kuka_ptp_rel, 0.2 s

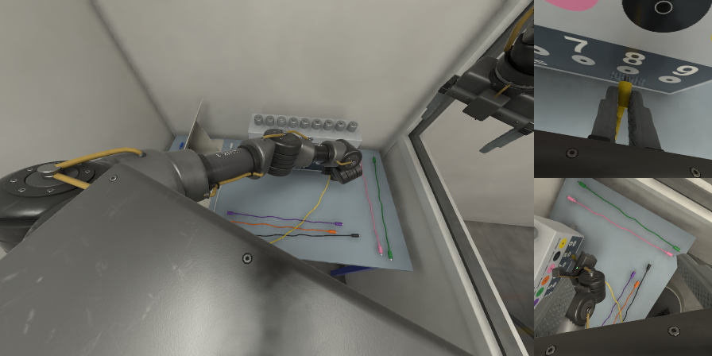R joints 137 16 -121 106 -70 22 19, 542 -182 1352, 27 -14 -95, -44 -90 0, 110. L joints 63 -13 -91 38 -51 -54 -33, 659 -4 935, 56 23 -80, 38 -93 0, 12. Torso joints 930. Base. Head 28 58. Camera 111 32 1610, 46 25 -85, 47 -88 0

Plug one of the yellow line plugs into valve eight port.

L: PTP_REL {A1 -0.04, A2 -0.04, A3 -0.06, A4 -0.10, A5 0.12, A6 0.05, A7 -0.07}
L: GRIP(0.0)
